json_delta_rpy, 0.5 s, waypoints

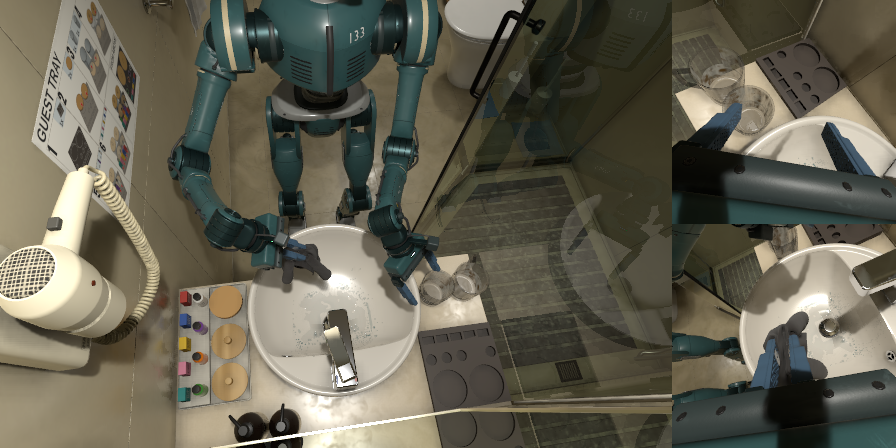R 521 -113 1045, 3 65 -76, 99 -14 -8, 14. L 608 179 971, 53 47 -71, 71 -70 7, 100. Base. Camera 854 -99 1912, -41 8 -91, 13 99 3

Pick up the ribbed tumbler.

{"right": {"position": {"x": -0.2, "y": 0.0, "z": 0.2}, "rotation": {"roll": 0.0, "pitch": 0.0, "yaw": 0.4}, "grip": 0.08}, "left": {"position": {"x": -8.0, "y": 56.0, "z": -36.1}, "rotation": {"roll": -3.9, "pitch": 8.3, "yaw": 26.7}}}
